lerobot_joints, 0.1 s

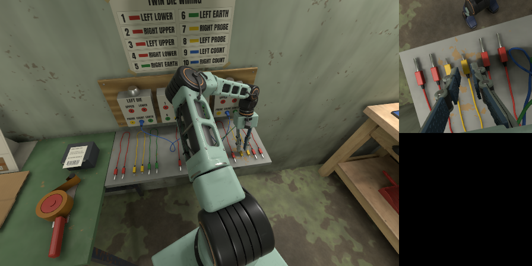R joints 9 75 -60 87 55 71 121, 350 -360 48, -27 12 -96, 36 93 2, 23. Torso joints 415. Camera -12 96 750, 58 -34 -74, -50 -87 0
{"j1.pos": 8.6, "j2.pos": 74.6, "j3.pos": -60.1, "j4.pos": 86.9, "j5.pos": 55.0, "j6.pos": 71.1, "j7.pos": 120.8, "grip.pos": 17, "t1.pos": 414.8}

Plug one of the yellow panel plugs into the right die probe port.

{"j1.pos": 9.2, "j2.pos": 76.1, "j3.pos": -58.9, "j4.pos": 86.2, "j5.pos": 55.7, "j6.pos": 69.9, "j7.pos": 121.0, "grip.pos": 17, "t1.pos": 414.8}
